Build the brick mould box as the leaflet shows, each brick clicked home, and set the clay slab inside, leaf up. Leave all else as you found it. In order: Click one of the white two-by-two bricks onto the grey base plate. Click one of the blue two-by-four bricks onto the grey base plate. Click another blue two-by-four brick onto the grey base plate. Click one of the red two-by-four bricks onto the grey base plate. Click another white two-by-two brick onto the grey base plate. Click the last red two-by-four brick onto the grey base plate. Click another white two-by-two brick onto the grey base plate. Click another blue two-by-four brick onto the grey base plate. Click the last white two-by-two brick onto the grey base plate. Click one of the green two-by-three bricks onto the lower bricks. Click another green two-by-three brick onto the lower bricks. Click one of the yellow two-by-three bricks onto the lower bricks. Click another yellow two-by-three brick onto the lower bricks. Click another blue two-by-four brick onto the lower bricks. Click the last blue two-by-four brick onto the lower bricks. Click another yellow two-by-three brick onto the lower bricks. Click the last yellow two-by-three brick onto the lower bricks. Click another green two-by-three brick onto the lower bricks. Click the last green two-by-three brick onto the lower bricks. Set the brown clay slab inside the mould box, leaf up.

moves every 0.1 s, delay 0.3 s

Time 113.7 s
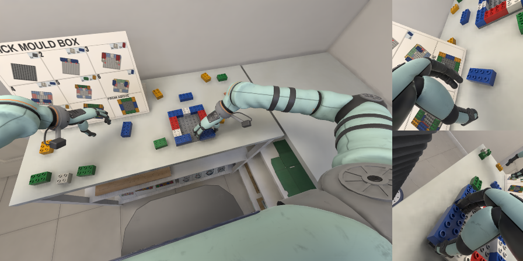C561 R514629318500600500405500470057t513505605i520575605m505575605e603573304 L419615313500600500450500413047t513490604i520431605m506431606e369570231 E485553

R500500501
R501501499
R501501499
R500501499
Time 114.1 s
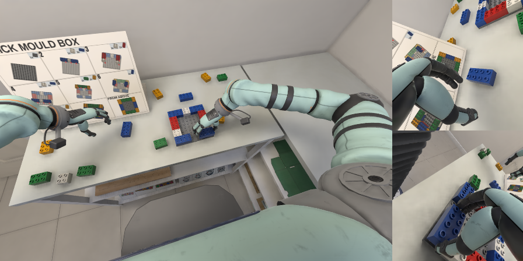C561 R513629320500600500405500469057t513505605i520575605m505575605e602574305 L419616313500600500450500413047t513490604i520431605m506431606e369570231 E485553

R500502499
R500503500
R501506500
R501511499
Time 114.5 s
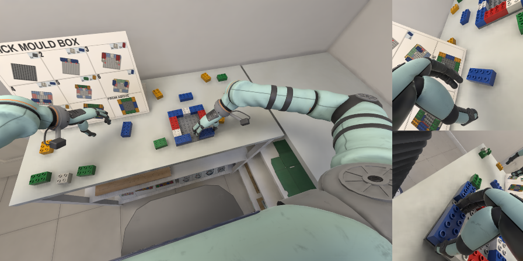C561 R513630320500600500405500469057t513505605i520575605m505575605e602574305 L419615313500600500450500413047t513490604i520431605m506431606e369570231 E485553

R501514499
R501512500
hold
hold
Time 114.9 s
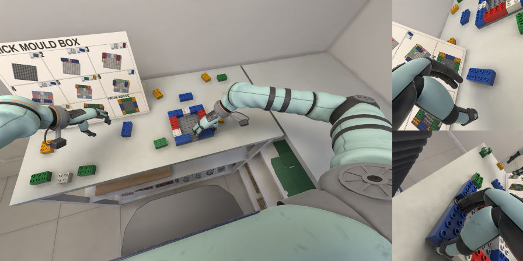C561 R513632320500600500405500469057t513505605i520575605m505575605e602575305 L419616314500600500450500413047t513490604i520431605m506431606e369570232 E485553

R501504500t502527497i499488500m500488499 L497493496500504500500t500502500i500498500m500498500
R501499500t500509500i500496500m500496500 L493487490500509500500
R501498500t500499500i500501500m500501500 L488489481500512500500
R501498499t500499500i500501500 L484494473500514500500
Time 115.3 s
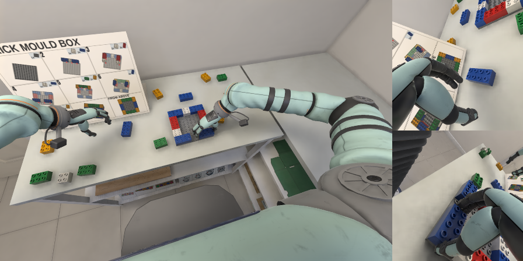C561 R513632321499600500405499469057t513504605i520574605m505574605e601576305 L419615314500600500449500414047t513490604i520431605m506431606e369570232 E485553

R501496498t500498500i500502500m500501500 L481498468500516500500
R501494498t500498500i500502500m500502500 L479499467499517500500
R501487499t500494500i500505500m500505500 L478499467499517500500
R501479500t500492499i500506500m500509500 L478500467499517500500
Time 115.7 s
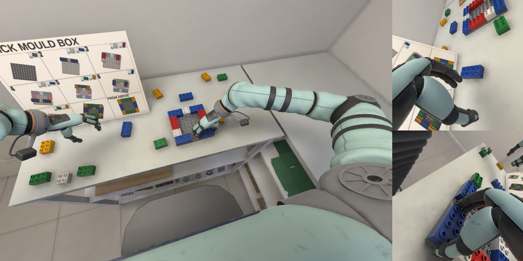C561 R513631320500600500405500469062t513502604i520576605m505576605e602575304 L413612304500600501433500425050t513492604i520429605m506429606e366563223 E485553

R502472501t500494500i500506500m500507500 L479500467499517500500
R506468504 L479501467500517500500
R515472512 L480504468500517500500
R523479518 L481509470499517500500
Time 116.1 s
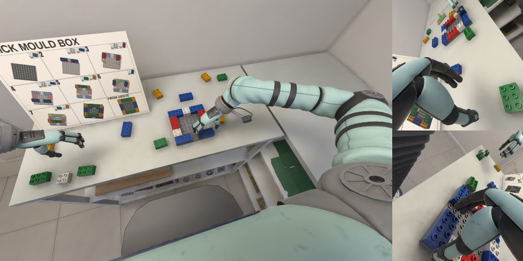C561 R513626320500600500405500469071t513497604i520581605m505581605e603572305 L404612292500600501418500442050t513492604i520429605m506429606e366554211 E485553

R525488521500501500500 L485515475499516500500
R523497520 L489520482499514500500
R518502516 L494520490499510501500
R514504511500500500500 L498516496499506501500
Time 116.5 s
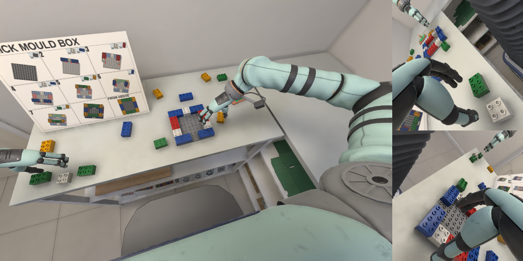C561 R521614326500600500405500469078t513494604i520584605m505585605e606563305 L395615277501600501405501468050t513492604i520429605m506429606e367548204 E485553

R508502505 L500508498
L501502498
hold
hold
